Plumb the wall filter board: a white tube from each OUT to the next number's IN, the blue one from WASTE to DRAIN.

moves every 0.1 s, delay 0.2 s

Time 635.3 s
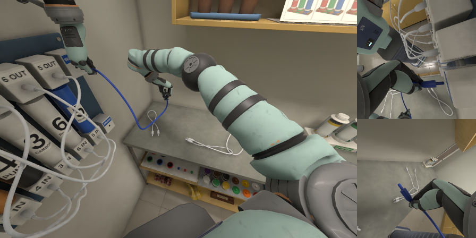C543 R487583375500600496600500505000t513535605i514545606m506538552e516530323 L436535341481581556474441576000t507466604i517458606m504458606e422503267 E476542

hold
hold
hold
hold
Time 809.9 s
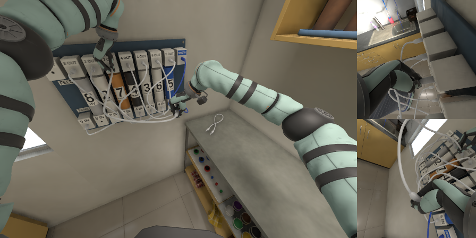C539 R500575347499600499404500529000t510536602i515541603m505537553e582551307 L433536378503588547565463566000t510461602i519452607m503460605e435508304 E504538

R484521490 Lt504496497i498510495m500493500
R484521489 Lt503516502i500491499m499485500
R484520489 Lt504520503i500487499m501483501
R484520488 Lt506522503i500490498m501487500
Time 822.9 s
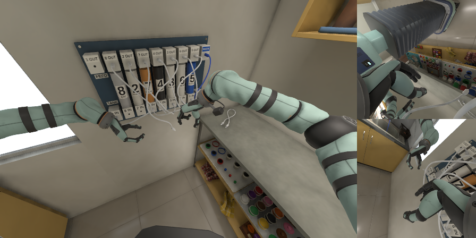C539 R511580339499600499404500527031t513509604i513569605m505536562e596553299 L462592339573539556461458582025t513479605i518442605m504442606e380543278 E504538

L522533524497491479500
L522533526497490479500
L521531524497490481500
L519527519498492483500
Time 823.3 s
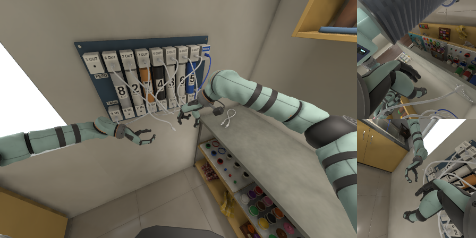C539 R511580339499600499404500527031t513509604i513569605m505536562e596552299 L471608351574518565438480576025t513479605i518442605m504442606e387570285 E504538

L513518513499494488500
L508510507499496493500
L505504502
L502501500500499499500
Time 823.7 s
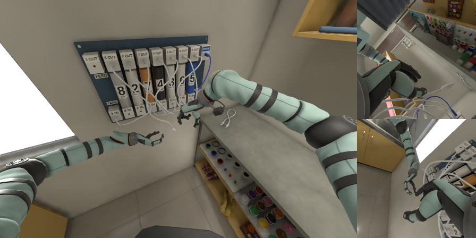C539 R511580339499600499404500527031t513509604i513569605m505536562e596552299 L477617358570505571429497570025t513479605i518442605m504442606e394583286 E504538

hold
L501499499
hold
hold
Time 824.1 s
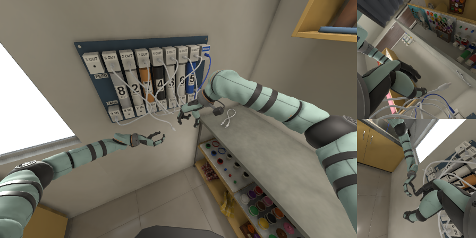C539 R511580339499600499404500527031t513509604i513569605m505536562e596552299 L478619360569503572428499569025t513479605i518442605m504442606e396586287 E504538

L510501511
L519504523500499501500
L521503524
L519500519
L513499511
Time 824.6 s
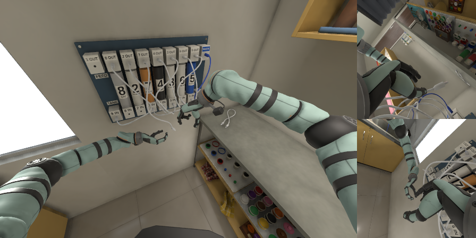C539 R511580339499600499404500527031t513509604i513569605m505536562e596552299 L482620365569503573427499569025t513479605i518442605m504442606e402587291 E504538

L507498505
L503498501
L501498500
hold
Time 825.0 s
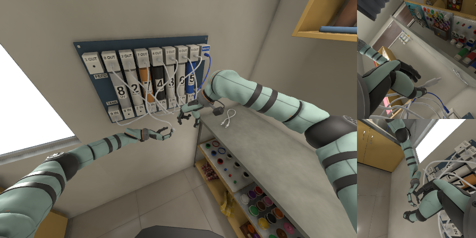C540 R511580339499600499404500527031t513509604i513569605m505536562e595552299 L488621371568504573427499568025t513479605i518442605m504442606e409588295 E504538

hold
hold
L504499502
L507499505500501499500
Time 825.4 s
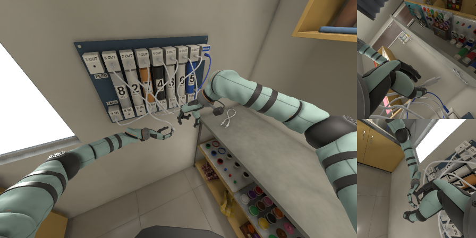C539 R511580339499600499404500527031t513509604i513569605m505536562e596552299 L488621372568504573427499568025t513479605i518442605m504442606e410588296 E504538

L508498506
L507498506
L504498503
L502498500
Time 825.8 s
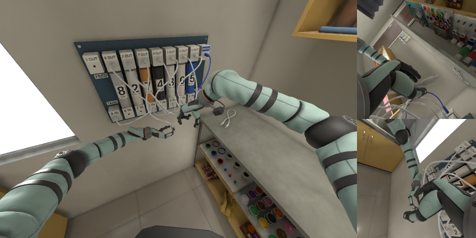C539 R511580339499600499404500527031t513509604i513569605m505536562e596552299 L491621374569503572428499569025t513479605i518442605m504442606e414588298 E504538

hold
Lt500497500i500502501m500503500
Lt500494500i500504501m500506500
Li500505500
Lt500495500i500507500m500506500
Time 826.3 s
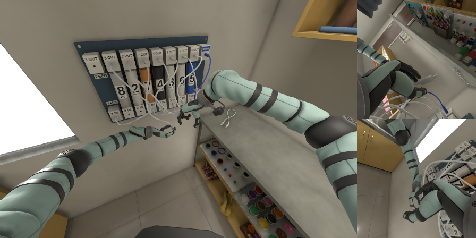C539 R511580339499600499404500527031t513509604i513569605m505536562e596552299 L491621375569503572428499569024t513479605i518442605m504442606e416588299 E504538

Lt500495500i500507500m500506500
Lt500495500i500507500m500506500
Lt500495500i500508500m500506500
Lt500500499i500502499m500506499
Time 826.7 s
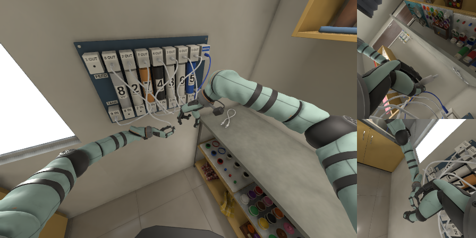C539 R511580339499600499404500527031t513509604i513569605m505536562e596552299 L491621375569503572428499569010t513473605i518449606m504450606e416588299 E504538

Lm500506499
Lm500506499
Lm500505500
Lt500496499i500503499m500500499
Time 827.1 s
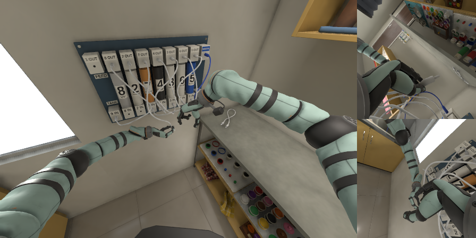C539 R511580339499600499404500527031t513509604i513569605m505536562e596552299 L491621375569503572428499569006t512473605i518452606m504456606e416588299 E504538

Lt501491498i499506498m500501498
Lt501490498i499507498m500501498
hold
hold
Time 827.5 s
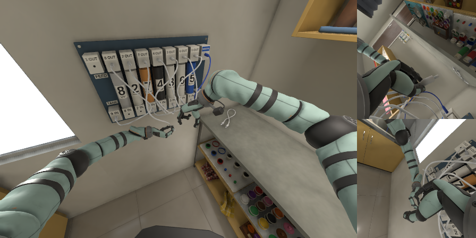C539 R511580339499600499404500527031t513509604i513569605m505536562e596552299 L491621375569503572428499569004t512472604i518453605m504458605e416588299 E504538

Lt501491497m500503499
Lt502490497i500507498
hold
Li500508497m500504498
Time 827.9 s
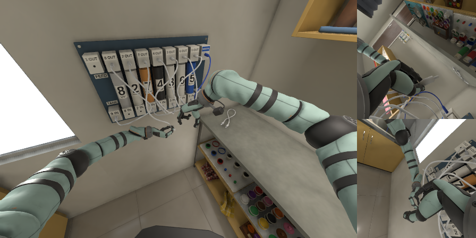C539 R511580339499600499404500527031t513509604i513569605m505536562e596552299 L491621375569503572428499569003t512471604i517453606m504458605e416588299 E504538

Lt501489497
Li499508497
L499498499t502488496i499508497
hold
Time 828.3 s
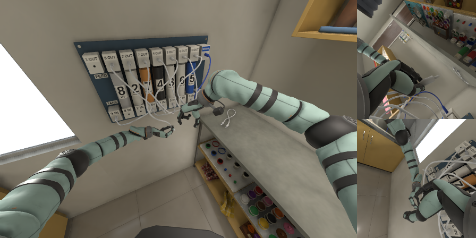C539 R511580339499600499404500527031t513509604i513569605m505536562e596552299 L491621375569503572428499569003t512471604i518454606m503458605e416588299 E504538

Lt502487496i499509497m500504498
hold
Lt502487496
Lt502489497i499507497m501502499
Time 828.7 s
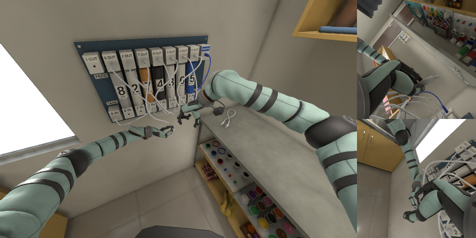C539 R511580339499600499404500527031t513509604i513569605m505536562e596552299 L491621375569503572428499569002t512471604i518453606m503458605e416588299 E504538

Lt501496498i500500498m501495500
Lt501505500i500491500m500486501
Lt501508500i500489500m500485500
Lt501510500i500489500m500488500
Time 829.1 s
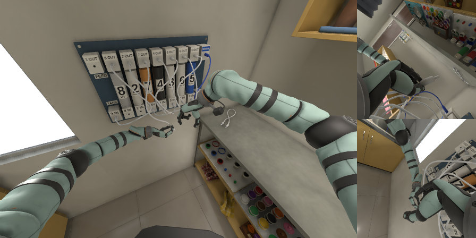C539 R511580339499600499404500527031t513509604i513569605m505536562e596552299 L491621375569503572428499569003t512471604i517453606m504457605e416588299 E504538

Lt500506500i500495500
Lt500502500
hold
L498498495501500500500
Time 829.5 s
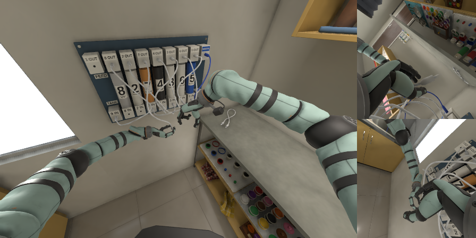C539 R511580339499600499404500527031t513509604i513569605m505536562e596552299 L491621375569503572428499569025t513479604i518441605m504442605e416588299 E504538

L492498489
L491498488
hold
hold
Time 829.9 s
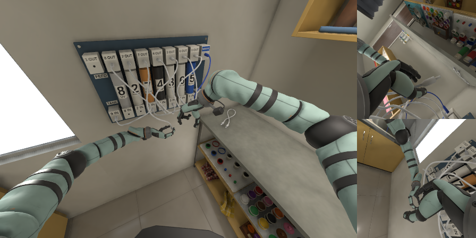C540 R511580339499600499404500527031t513509604i513569605m505536562e595552299 L489621373569503573427499569025t513480604i518442605m504442605e413588297 E504538

hold
hold
hold
L500498498
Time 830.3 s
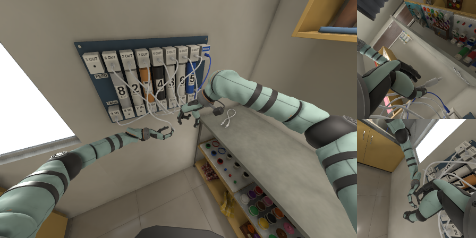C539 R511580339499600499404500527031t513509604i513569605m505536562e596552299 L488621372569503573427499569025t513480604i518442605m504442605e411588297 E504538

hold
hold
L503498502500499500500
L505499505500499501500
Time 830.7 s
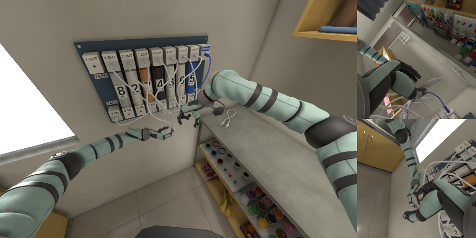C539 R511580339499600499404500527031t513509604i513569605m505536562e596552299 L488621372569503572427499569025t513480604i518442605m504442605e411588296 E504538

L506499506500499502500
L506498505500499502500
hold
L501498500
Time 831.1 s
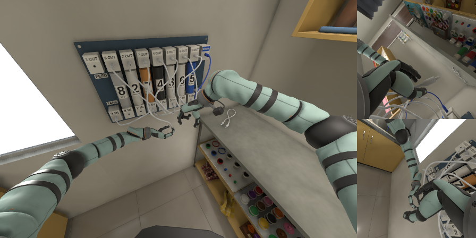C539 R511580339499600499404500527031t513509604i513569605m505536562e596552299 L490621374568504573427498568025t513480604i518442605m504442605e413588298 E504538

hold
Lt500495500i500505500m500505500
hold
Lt500495500i500506500m500505500
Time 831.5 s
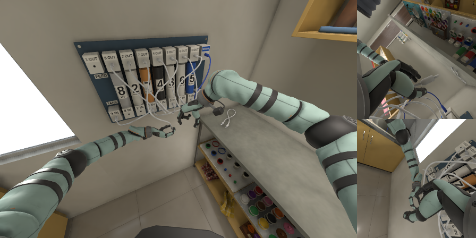C539 R511580339499600499404500527031t513509604i513569605m505536562e596552299 L491621375568504574426497568025t513479604i518442605m504442605e414588298 E504538

Lt500496500i500506500m500505500
Lt500496500i500506500m500505500
Lt500496500i500506500m500505500
Lt500496500i500506500m500505500
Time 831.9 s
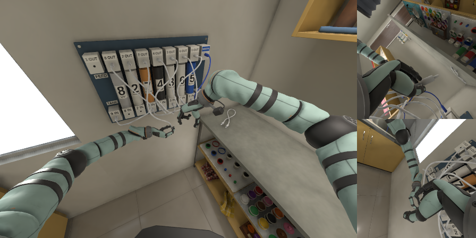C539 R511580339499600499404500527031t513509604i513569605m505536562e596552299 L491621375568504574426497568012t513474604i518449606m504448605e414588298 E504538

Lt500501500i500502499m500505500
Lt500501500i500501499m500505500
Lm500506499
Lm500506500
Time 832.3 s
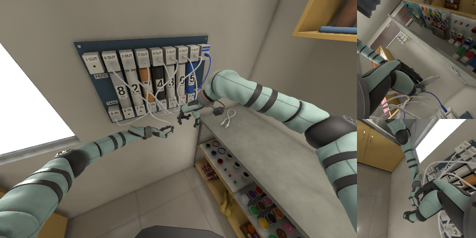C539 R511580339499600499404500527031t513509604i513569605m505536562e596552299 L491621375568504574426497568007t513473605i518453606m504454606e414588298 E504538

Lm500506500
Lt500495499i500502500m500501499
Lt501489498i500505499m500502498
Lt501489497i500505498
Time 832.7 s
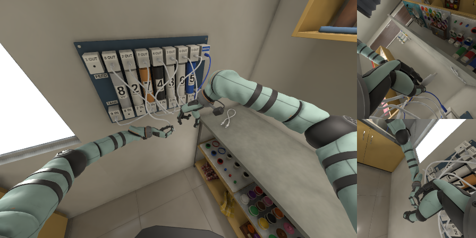C539 R511580339499600499404500527031t513509604i513569605m505536562e596552299 L491621375568504574426497568006t513475605i518453605m503459606e414588298 E504538

hold
Lt501491497i499505498m500504498
hold
hold
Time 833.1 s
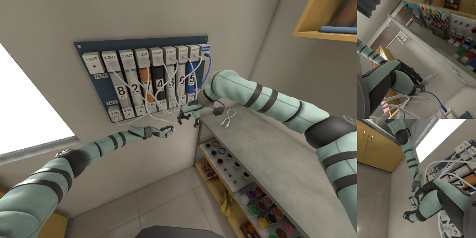C539 R511580339499600499404500527031t513509604i513569605m505536562e596552299 L491621375568504574426497568003t512472605i518454605m503458606e414588298 E504538

L492498495510495501500
L483497491520491502500
L479495490523490503500
L479496490523490503500
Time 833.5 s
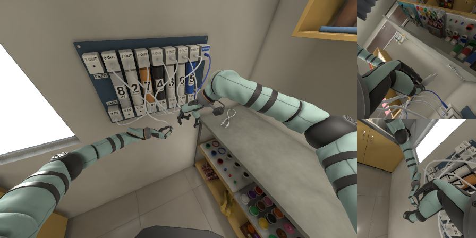C540 R511580339499600499404499527031t513509604i513569605m505536562e595552299 L488620374564497577423490563003t512472605i517455605m503458605e412589296 E504538

L480496491523490502500
L480496491524490502500t501491498
L479497491524489503500
L478497491524488503500
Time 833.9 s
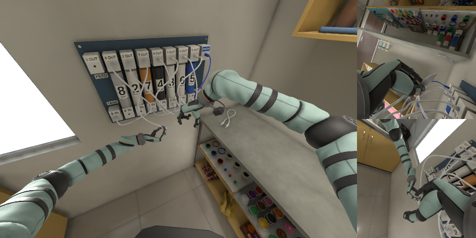C539 R511580339499600499404500527031t513509604i513569605m505536562e596552299 L478618371552471581416467543003t512472605i517455605m503458605e404597285 E504538

L477495490523487502500
L476495490521486502500
L476495490519485502500e506518474
L476495490517485502500e509517475
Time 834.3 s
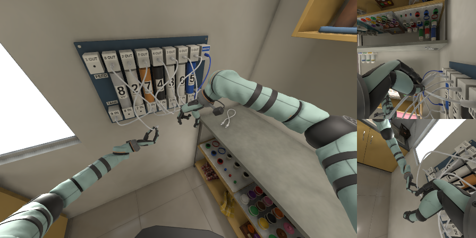C539 R511580339499600499404500527031t513509604i513569605m505536562e596552299 L468616367539446575413453512003t512472605i517454605m503458606e402607272 E504538

L476495491515484501500e512519474
L475495490515483501500
L473493489515482501500
L471491490514481501500
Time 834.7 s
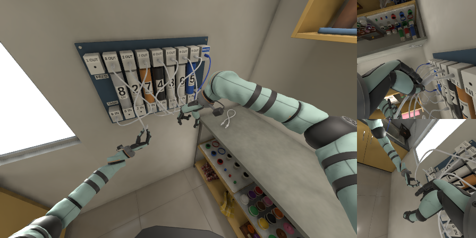C539 R511581339499600499404500527031t513509604i513569605m505536562e596553299 L456614363524429566416451479003t512471605i517454605m503458606e405615260 E504538

L474490497514484501500
L479487505515488502500
L484484514512494503500
L488484520507498502500
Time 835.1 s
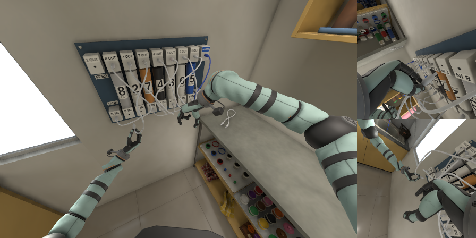C539 R511580340499600499404500527031t513509604i513569605m505536562e596553300 L443610361511417554426457448003t512472605i517454605m503458606e412622251 E504538

L491489519500499499500
L494495514493500497500
L497497508493500497500
L498497503496500498500
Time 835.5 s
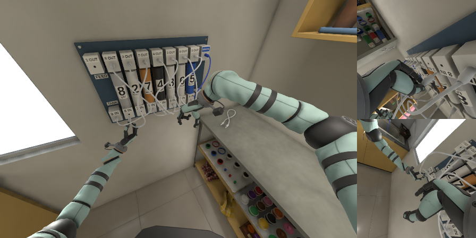C539 R511581339499600499404500527031t513509604i513569605m505536562e596553299 L438606368510414549429459443003t512472605i517454605m503458606e414620259 E504538

L499498501497500499500
hold
hold
hold
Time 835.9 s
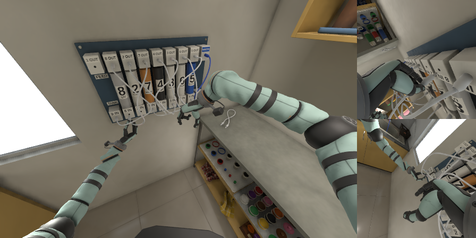C539 R511580339499600499404500527031t513509604i513569605m505536562e596553299 L437605371508417555428457446003t512472605i517454605m503458606e412619260 E504538

L501498499
hold
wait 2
L499499501
L498500504
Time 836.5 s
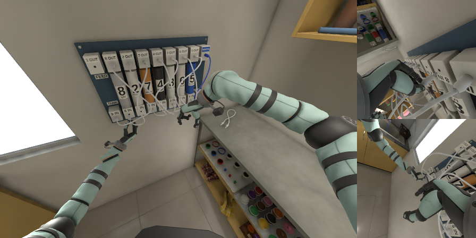C539 R511581339499600499404500527031t513509604i513569605m505536562e596553299 L437605371508417555428457446003t512472605i517454605m503458606e412619260 E504538

L498499504
L499498504
L500497503499499499500
L501497502498497499500
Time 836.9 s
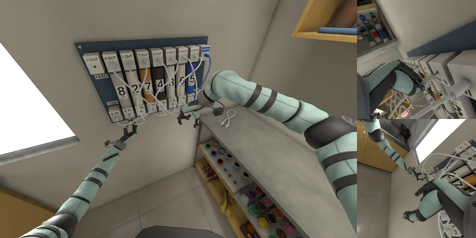C539 R511581339499600499404500527031t513509604i513569605m505536562e596553299 L436606373508417555428457446003t512472605i517454605m503458606e412619262 E504538

L501497502498496499500
L500497503498496499500
hold
hold
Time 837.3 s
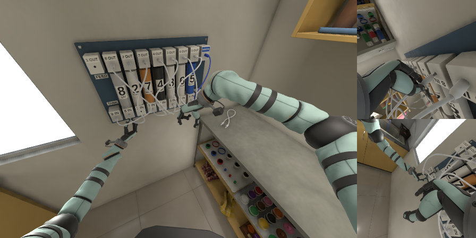C539 R511581339499600499404500527031t513509604i513569605m505536562e596553299 L436605375504418558430457444003t512472605i517454605m503458606e414619262 E504538

hold
L499499504501500500500
L497500508
L496500509
